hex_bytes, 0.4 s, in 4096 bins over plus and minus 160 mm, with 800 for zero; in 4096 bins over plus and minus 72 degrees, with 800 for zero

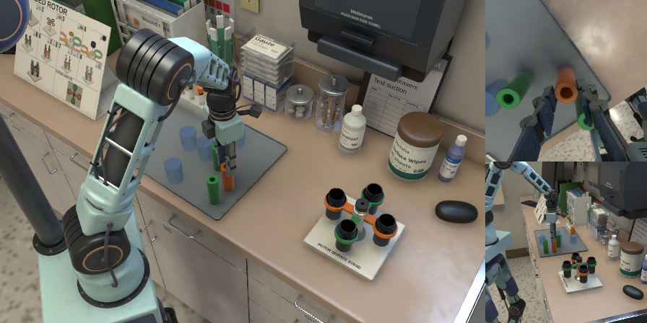R -70 969 847, 0 100 -1, 50 -1 -87, 32. Base. Camera 1077, -2 75 66, 100 3 0

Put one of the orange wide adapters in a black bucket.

85D88568E800800800D3B800800800
